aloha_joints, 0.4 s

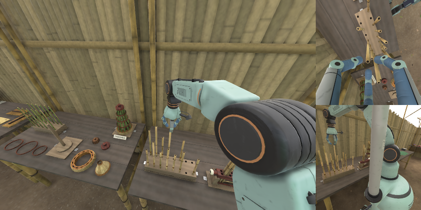R joints -25 27 76 -3 72 -100, 508 235 402, 0 0 -100, -59 81 0, 33, tips 0 -24 146, 21 12 146, -21 12 146. Torso joints 303. Base. Head 11 34. Camera 57 227 854, 82 16 -56, 19 -98 0
[-0.440, 0.475, 1.320, -0.044, 1.252, -1.746, 0.23, 0.000, -0.024, 0.146, 0.021, 0.012, 0.146, -0.021, 0.012, 0.146, 0.303, 0.000, 0.000, 0.000, 0.190, 0.590]

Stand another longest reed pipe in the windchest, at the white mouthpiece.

[-0.435, 0.488, 1.342, -0.044, 1.218, -1.749, 0.17, 0.000, -0.020, 0.146, 0.017, 0.010, 0.146, -0.018, 0.010, 0.146, 0.303, 0.000, 0.000, 0.000, 0.190, 0.590]
